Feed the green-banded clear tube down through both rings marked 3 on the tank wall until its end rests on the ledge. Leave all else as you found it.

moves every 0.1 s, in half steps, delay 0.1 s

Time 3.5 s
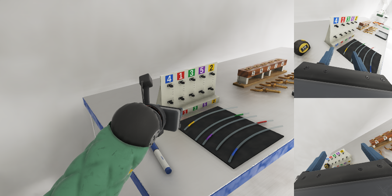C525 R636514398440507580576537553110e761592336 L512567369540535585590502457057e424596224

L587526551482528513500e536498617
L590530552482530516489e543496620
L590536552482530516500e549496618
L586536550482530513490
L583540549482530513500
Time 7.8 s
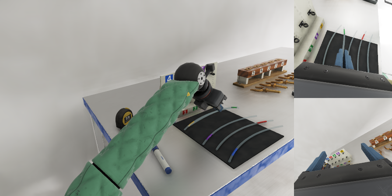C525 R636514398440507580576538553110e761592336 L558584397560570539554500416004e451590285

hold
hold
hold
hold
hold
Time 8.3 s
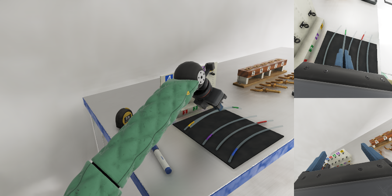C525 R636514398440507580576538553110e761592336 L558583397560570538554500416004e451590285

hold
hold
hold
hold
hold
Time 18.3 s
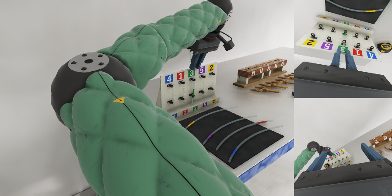C525 R636514398440507580576538553110e761592336 L541553426480591535413500450028e478525306

hold
hold
L502494492500500500510
L508490479
L520484461502500499540
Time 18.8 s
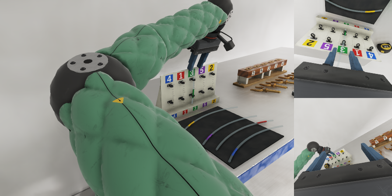C525 R636514398440507580576538553110e761592336 L541553425479591535413500450040e478525306

L531478440502500499540
L539476428500500500540
L542474421500500500530
L539476428
L532478442
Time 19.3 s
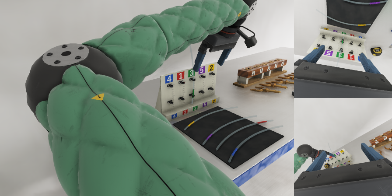C525 R636514398440507580576538553110e761592336 L551548409479591536413500450110e474522302

L520486461
L509494480
hold
hold
hold
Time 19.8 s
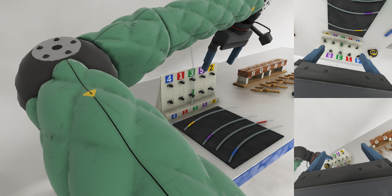C525 R636514398440507580576538553110e761592336 L555546402480591536413500450110e473520300

hold
hold
hold
hold
hold
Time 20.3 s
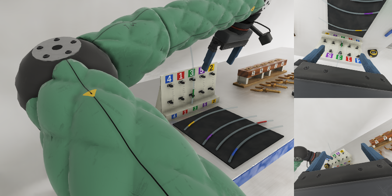C525 R636514398440507580576538553110e761592336 L555546402480591536413500450110e473520300

hold
hold
hold
hold
hold
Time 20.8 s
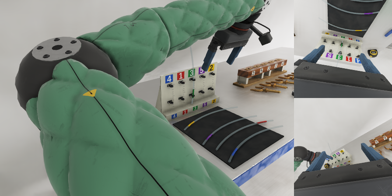C525 R636514398440507580576538553110e761592336 L555546402480591536413500450110e473520300

done
